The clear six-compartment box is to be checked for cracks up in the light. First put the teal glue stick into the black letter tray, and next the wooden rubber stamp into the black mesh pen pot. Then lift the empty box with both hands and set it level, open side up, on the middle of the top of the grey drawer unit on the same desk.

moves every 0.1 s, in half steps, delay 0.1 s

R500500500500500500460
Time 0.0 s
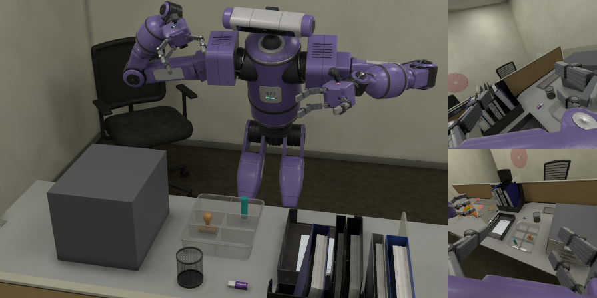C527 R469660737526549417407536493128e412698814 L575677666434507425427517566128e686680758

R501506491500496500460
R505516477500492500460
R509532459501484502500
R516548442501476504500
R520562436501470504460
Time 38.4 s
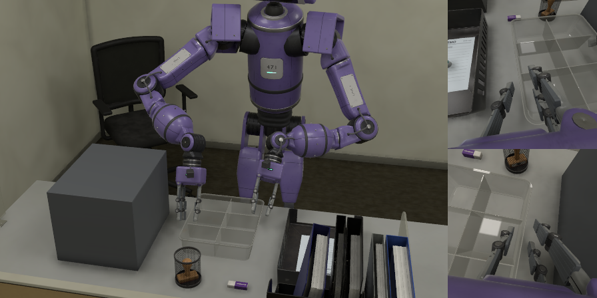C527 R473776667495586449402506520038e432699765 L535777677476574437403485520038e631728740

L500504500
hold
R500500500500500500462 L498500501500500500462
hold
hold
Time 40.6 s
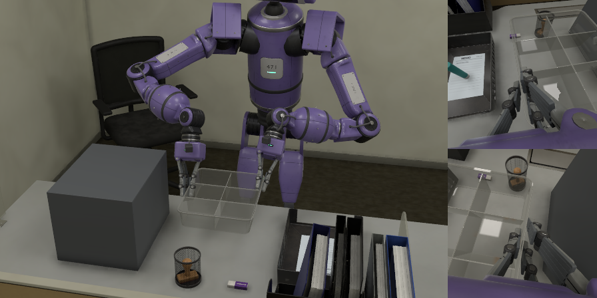C527 R473745667495586449402507521008e424681764 L535746677476574437403485520007e630720729

R483398500 L482394498e460476450
R473402501 L472396497500500500500e445476449
R462404500 L463398496
R449410499499500503500 L448404497
R437422501 L435416497
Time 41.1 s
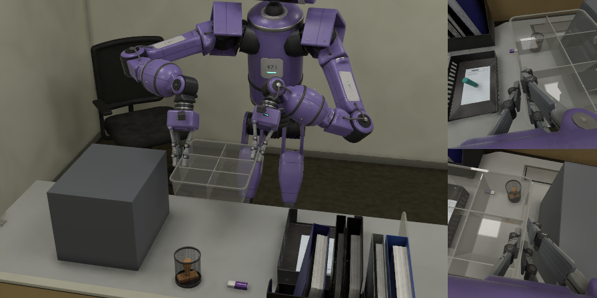C527 R465717667495586449403507521008e419666767 L528718677475574438403486521007e614712714

R422432501499502503500 L423428497498502501500
R412444503 L412440496e400466469
R405460501 L404456497499502503500e400470479
R399474503499502503500 L399468496e406470486
R397486501 L398480497e411472494
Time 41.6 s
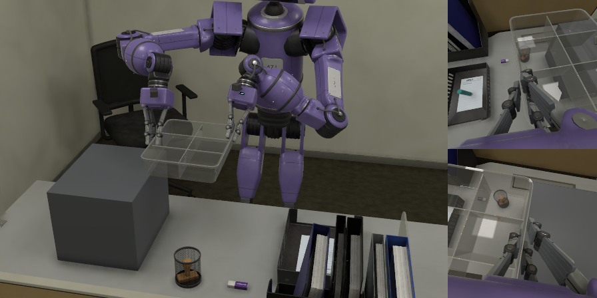C527 R442701667495586450403507523008e414655777 L504702676475575438404486523007e587702706

R397494501499502504500 L396488498497502503500e416474501
R396500504 L395496496
R396506504499502504500 L396500498
R398506503499502504500 L398500497497502503500
R396506504499502504500 L395500496
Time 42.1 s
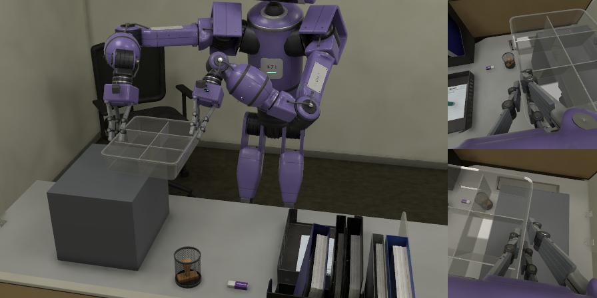C527 R413700667494586449403508525008e413653783 L475701675473574439404486525007e564694707

R396508504501502504500 L395502496499502503500
R399512503501502504500 L399504496499502503500
R413522500 L413514498
R430530501 L430524499
R454532503 L455526498
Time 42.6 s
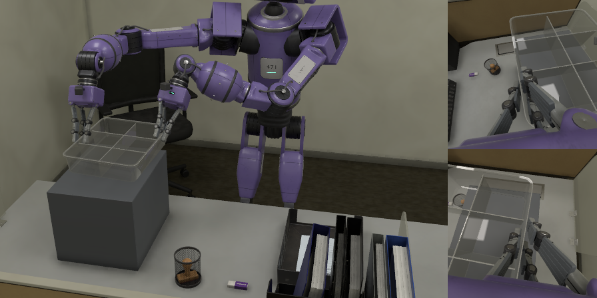C527 R386703667493586449404508527008e414656779 L449704674472574439405486526007e544685714

R477530501 L478522499
R494520502501500504500 L493512498499500503500
hold
R501506502 L500498500
hold
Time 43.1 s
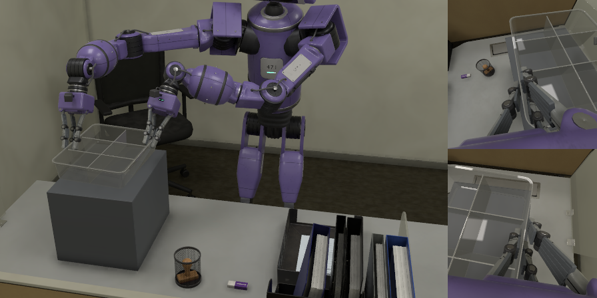C527 R381707668492586449404508528008e414658778 L444708674471574439405485527007e543685716

L500500500
R502512499 L502506499
R504518499 L502512499
R503520501 L502514499
R500518500 L500512500e502514506
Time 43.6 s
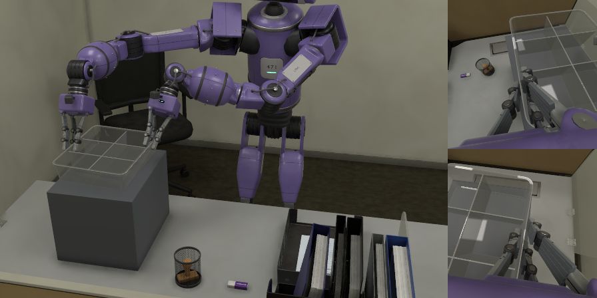C527 R381710667493586449404508527008e414659778 L444710674471574439405486527007e543686716

R500514500 L500510500e500512506
R500512500 L500508500e501508504
Le501506502
R501504502
R501502502 L500500500
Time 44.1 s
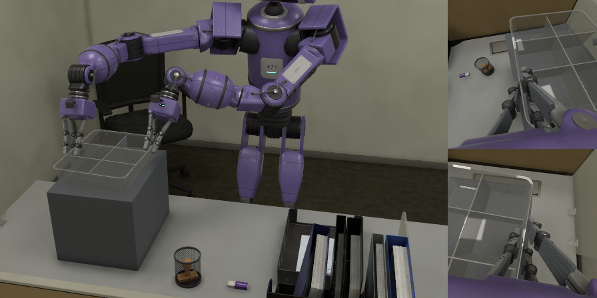C527 R381712667492586449404508527008e414660779 L444713674471574439405486527007e543688717

hold
R500502500501500504530 L499502498501500502531
hold
L500500500
hold
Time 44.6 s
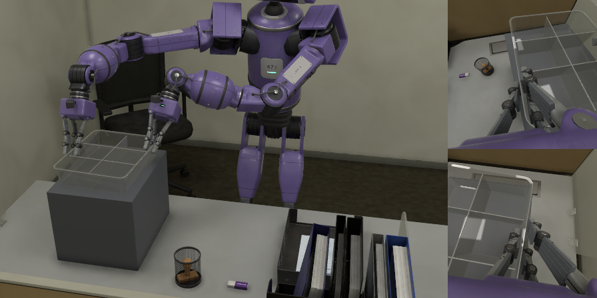C527 R381713667492585449404508528008e414660779 L444713673471574439405485528007e544688717

hold
hold
hold
hold
R500496500 L500498500
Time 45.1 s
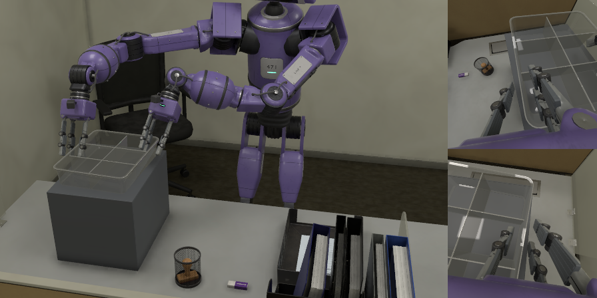C527 R381713667491586449404506527038e414660779 L444713674471574439405485527038e544689717

R499484503 L503486503
R500468506 L506468506
R499446511 L512446511
R497430516 L518430515
R476428529 L533424516
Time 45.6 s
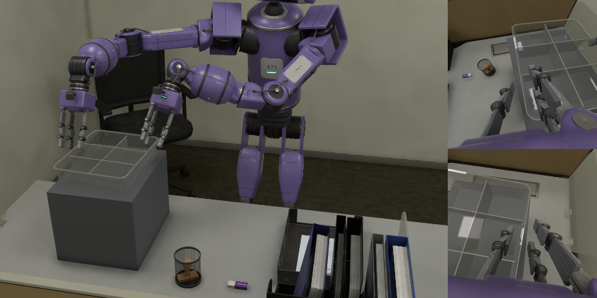C527 R380699670491586449404506527038e413655781 L448699676470573439405484528038e544685714

R457440540 L548426515
R449450543 L553434513501498497500
R450458540 L551442512
R460470531 L537458510
R475480519 L525472506
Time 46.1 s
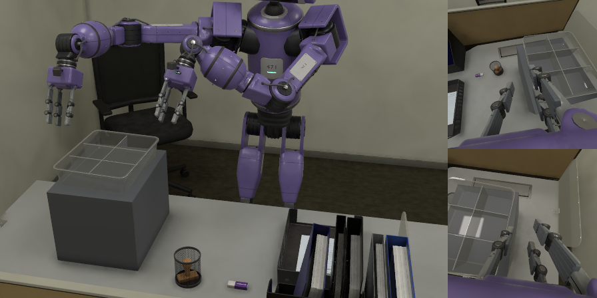C527 R369688680491586449404506527038e412648786 L460685680471574439405485527038e550681709

R488492508 L511486502
L504496499
hold
R500500500
hold
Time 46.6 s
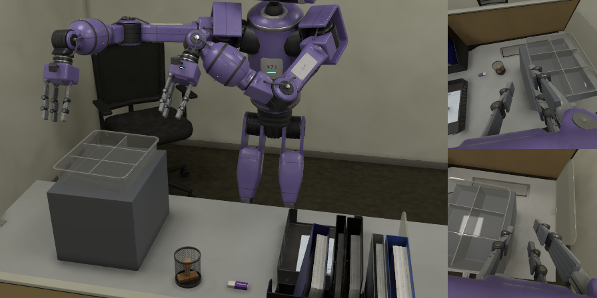C527 R367687681491586449404506527038e412648786 L461683680471574439405485527038e550681708

hold
hold
hold
hold
hold
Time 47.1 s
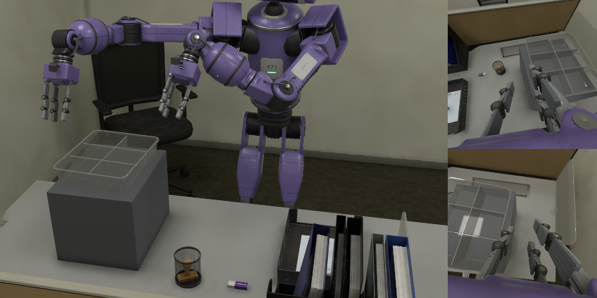C527 R367687681491586449404506527038e412648786 L461683680472574439405485527038e550681708

done
